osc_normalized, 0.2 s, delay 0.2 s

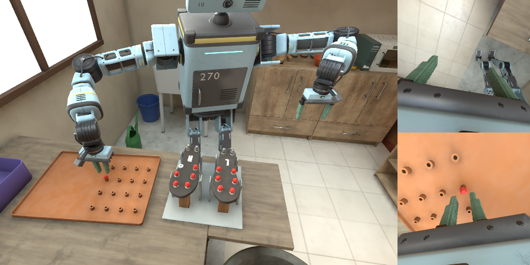R 352 -565 73, -2 -1 -100, -27 -96 1, 25. L 377 330 248, 0 1 -100, -20 -98 0, 100. Base. Camera 1040 -307 768, -77 17 -62, 20 98 1

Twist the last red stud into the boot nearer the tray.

[-0.001, 0.000, -0.064, -0.006, -0.003, 0.001, 0.55, 0.000, 0.000, 0.000, 0.000, 0.000, 0.000, -0.82, 0.000, 0.000, 0.000]
